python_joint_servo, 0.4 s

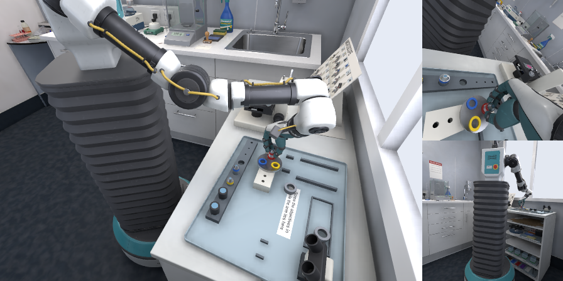R joints 44 19 48 48 -108 -111, 496 -318 889, 1 0 -100, -25 97 0, 17, tips 15 31 125, 24 63 126, 6 62 125, -10 40 66, -22 39 60. Torso joints 449. Base. Camera 224 -801 1382, 11 76 -65, 99 -16 -3
arm.servo_j([0.760, 0.331, 0.836, 0.838, -1.881, -1.932])
arm.gripper.move(0.017)
arm.move_thumb(0.015, 0.031, 0.125)
arm.move_index(0.024, 0.063, 0.126)
arm.move_middle(0.006, 0.062, 0.125)
arm.move_ring(-0.010, 0.040, 0.066)
arm.move_little(-0.022, 0.039, 0.060)
torso.move(0.449)
base.move(0.000, 0.000, 0.000)

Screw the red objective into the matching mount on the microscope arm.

arm.servo_j([0.564, 0.404, 1.146, 0.996, -1.718, -1.502])
arm.gripper.move(0.012)
arm.move_thumb(0.015, 0.034, 0.124)
arm.move_index(0.024, 0.058, 0.125)
arm.move_middle(0.006, 0.060, 0.125)
arm.move_little(-0.021, 0.039, 0.060)
